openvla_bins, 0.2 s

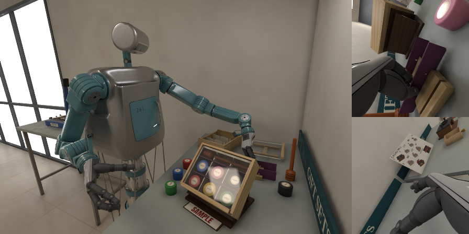R -141 180 485, 99 13 -6, -12 51 -85, 96, tips 15 -12 123, 21 106 124, 4 106 125. L 383 217 877, 38 92 -13, 55 -11 83, 1, tips 15 -38 125, 21 -55 126, 4 -54 125. Base. Camera 499, -5 -96 -26

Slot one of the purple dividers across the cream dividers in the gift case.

128 128 128 128 128 128 255 128 128 128 128 128 128 128 128 128 128 122 126 128 128 128 2 129 126 127 128 128 128 129 126 128 128 128 128
